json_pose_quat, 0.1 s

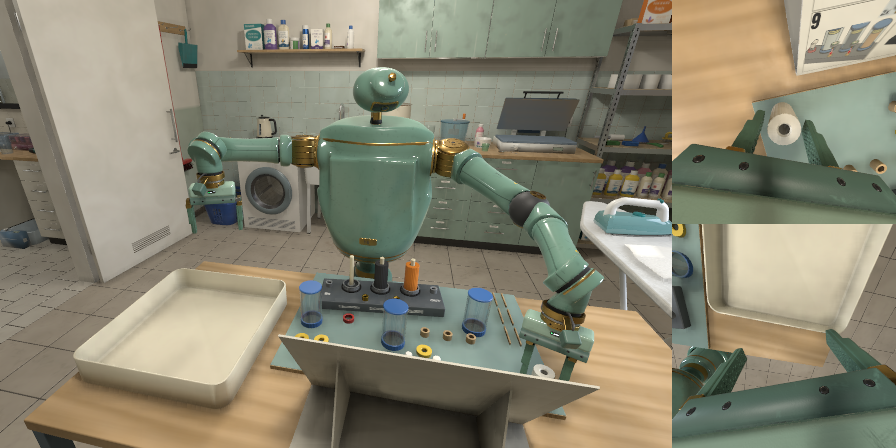R 424 -385 1092, 1 0 -100, 41 -91 1, 110. L 629 406 931, 16 -8 -98, -42 -91 0, 53. Base. Camera 1211 116 1479, -90 -19 -40, -21 98 0
{"right": {"position": [0.424, -0.385, 1.092], "rotation": [0.003, 0.978, 0.211, 0.005], "gripper": 0.110}, "left": {"position": [0.629, 0.406, 0.931], "rotation": [0.020, 0.973, -0.215, 0.088], "gripper": 0.053}, "base": [0.000, 0.000, 0.000]}

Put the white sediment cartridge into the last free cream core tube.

{"left": {"position": [0.628, 0.406, 0.931], "gripper": 0.032}}
